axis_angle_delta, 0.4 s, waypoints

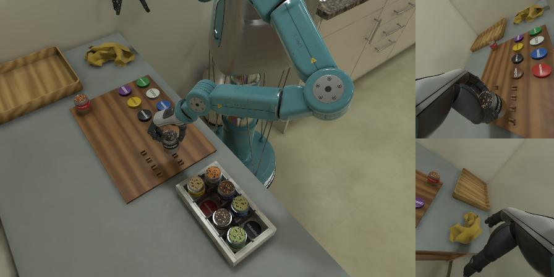R 429 -228 209, 0 0 -100, 100 0 0, 96, tips 15 -12 123, 21 106 124, 4 106 125. L 312 370 135, 0 -1 -100, -96 27 0, 44, tips 15 -16 124, 21 -75 125, 4 -75 125. Base. Camera 266 938 841, -7 -61 -79, -99 12 0

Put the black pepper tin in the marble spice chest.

right position: 0.0 0.0 0.0; rotation: -0.91 0.04 -0.41 0.1
left position: -9.4 11.8 0.0; rotation: 0.82 0.48 0.31 0.5; gripper: 2.9; thumb: 0.1 -1.9 -0.3; index: -0.1 1.1 -0.2; middle: 0.0 0.7 -0.2
